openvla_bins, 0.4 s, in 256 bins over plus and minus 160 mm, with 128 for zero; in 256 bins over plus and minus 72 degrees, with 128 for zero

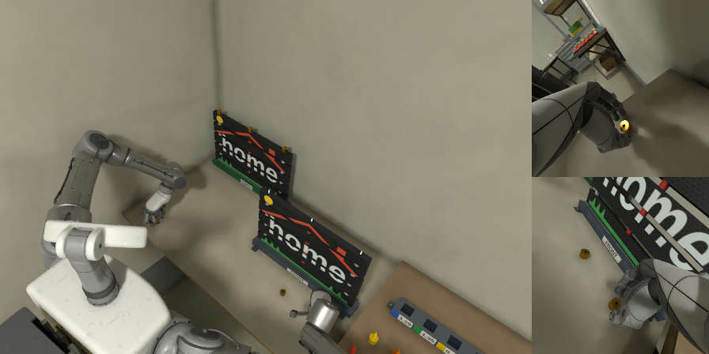R 166 477 1331, -5 74 67, 21 -65 73, 34, tips 14 26 135, 25 75 135, 7 76 135, -11 43 71. L -463 178 1617, -4 73 68, 66 -49 57, 33, tips 15 -26 134, 26 -76 135, 7 -76 135, -11 -43 71. Base. Camera 1270, 4 -73 -68

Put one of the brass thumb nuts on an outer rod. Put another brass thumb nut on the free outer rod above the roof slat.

128 132 132 129 127 127 48 129 135 128 128 123 128 128 123 128 128 128 128 128 132 132 128 128 129 54 129 124 128 128 132 128 128 133 128 128 128 128 128 128 128
